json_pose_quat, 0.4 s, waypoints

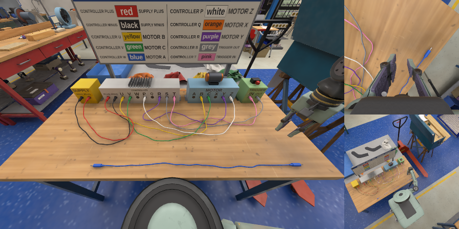R 504 -449 115, 2 -2 -100, -88 -47 0, 28. Base. Head 0 46. Camera 236 0 477, 69 0 -72, 0 -100 0
{"arm": {"position": [0.504, -0.449, 0.115], "rotation": [0.005, 0.857, -0.515, 0.013], "gripper": 0.028}, "base": [0.000, 0.000, 0.000], "head": [0.002, 0.807]}

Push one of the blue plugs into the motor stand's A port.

{"arm": {"position": [0.408, -0.487, 0.084], "rotation": [0.008, 0.720, -0.694, 0.009]}, "head": [0.005, 0.805]}
